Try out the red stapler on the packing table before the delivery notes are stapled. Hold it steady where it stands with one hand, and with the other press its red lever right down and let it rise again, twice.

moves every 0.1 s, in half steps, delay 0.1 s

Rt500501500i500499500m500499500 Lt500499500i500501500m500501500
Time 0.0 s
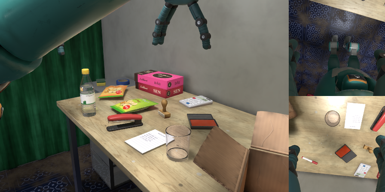C519 R522519405500600501428500569126t500425646i512574647m488574647e508479334 L426526437500600501572500431126t500575645i512426647m488426647e370481484

R493504501t500509500i500491500m500491500 L508502503t500491500i500509500m500509500
R482510504501498499500t500512500i500488500m500488500 L523502506500504500500t500488500i500512500m500512500
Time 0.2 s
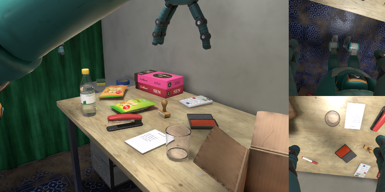C519 R522519405500600501428500569126t500426646i512573647m488573647e508479334 L427526437500600501572500431126t500574646i512427647m488427647e370481484

R463522508506494497500t500511500i500489500m500489500 L547506513500506500500t500489500i500511500m500511500
R443534514508490497500t500508499i500490499m500490499 L569510518500510500500t500491500i500511500m500511500
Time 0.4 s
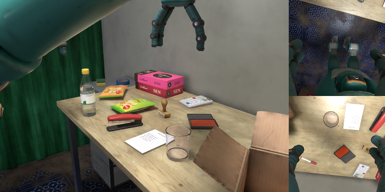C519 R520520406501600502427500568112t500435646i512564647m488564647e508479333 L430526438500600500571500430112t500566646i512436647m488436647e372482484

R429542520510488496500t500507500i500489500m500489500 L586514524500512500500t500493500i500511500m500511500
R422548524510488496500t500506500i500489500m500489500e508516497 L596518525500512500500t500494500i500511500m500511500
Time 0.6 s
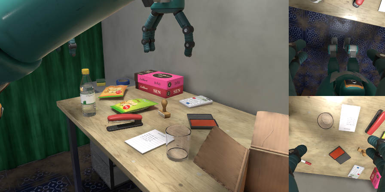C519 R513524408502600505424498565102t500439646i512558647m488558647e509480332 L438528440500600500568501427102t500561646i512441647m488441647e377483483

R421552528510488496500t500506500i500488500m500488500 L600522527501514499500t500494500i500511500m500511500
R422554530511486494500t500507500i500490500m500490500 L600526527500514497500t500494500i500510500m500510500e565518475
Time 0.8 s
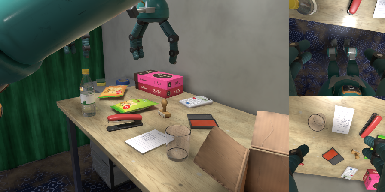C519 R504530411504600509421498562092t500443646i512552647m488552647e509482331 L449530443499600500565501424092t500557646i512448647m488448647e385486481

R425554533511486494500t500507500i500496500m500496500 L598530527500514497500t500493500i500504500m500504500
R428556535511486497500t500508500i500496500m500496500 L596536525500514497500t500492500i500504500m500504500
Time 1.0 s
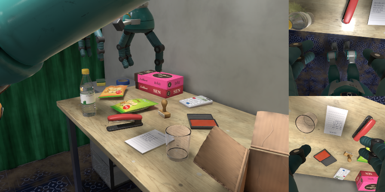C519 R497535413506599512419498558084t500446646i512547647m488547647e510482333 L457532445499600500561500421085t500555646i512453647m488453647e392488478

R432558537511486497500i500500499m500500499 L593546523501514499500t500492500
R435562540513488496500i500493499m500493499 L592554521501514499500t500497500i500506500m500506500
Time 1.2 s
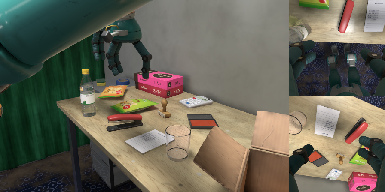C519 R488542418507598517415496553077t500451646i512545647m488545647e510483337 L470537449499600500556500417077t500549646i512455647m488455647e400491475

R438562545511488494500t500501500i500499500m500499500 L582564520500514497500i500502500m500502500
R443562548510486496500t500503500e494508562 L574574517500514497500t500498500
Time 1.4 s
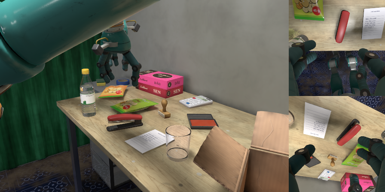C519 R482547421508597521413496550073t500453646i512543646m488543646e510484342 L478542451499600500553501415073t500546646i512456647m488456647e407495470

R448566552510486496500t500509499i500495500m500495500 L558586513500514497500t500495499i500503499m500503499
R456566555511488494500t500517498i500488499m500488499 L541596504501514499500t500486499i500510499m500510499
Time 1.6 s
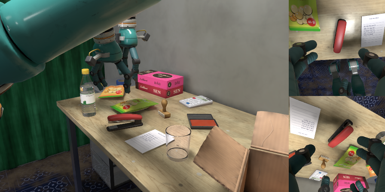C519 R476554427508596525411496545072t500453646i512542646m488542646e509485350 L486550453499600500548500412071t500547646i512458647m488458647e413500466

R460566557513488496500t500501500i500501500m500501500 L523598500501514499500t500498500i500501500m500501500
R469562557511488497500t500495500 L507592496500512497500t500502500i500496500m500496500
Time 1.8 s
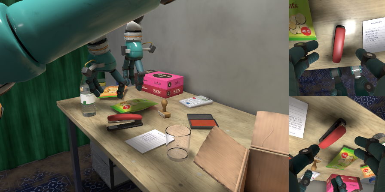C519 R470563435509595530408497540055t500464645i512536646m488536646e508487358 L491563453499600500542500409059t500539645i512463646m488463646e417506464

R480548545508490497500 L496574496500510497500t500506500
R489532531506492497500e492516531 L492550494
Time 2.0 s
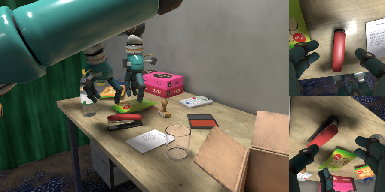C519 R467570441509594534407496535065t500459645i512541647m488541647e507491365 L491572453500600500538500408064t500542646i512460647m488460647e418512464

R494518517504496499500e492506520 L494526494500504500500i500498500m500498500
L499510499500502500500
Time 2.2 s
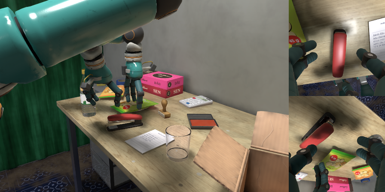C519 R466573443509593536406496533069t500456645i512542647m488542647e506493368 L490577452500600500536500407069t500543645i512458646m488458646e417515466

L500502500
hold
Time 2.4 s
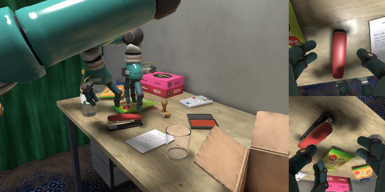C519 R465573444509593536406496533069t500456645i512542647m488542647e506494369 L490577452500600500536500407069t500544645i512457646m488457646e417515466

Rt500501500i500499500m500499500 Lt500499500i500501500m500501500
R500500500t500510500i500491500m500491500 L500504497t500495500i500505500m500505500
R501502499t500513500i500488500m500488500 L500514492
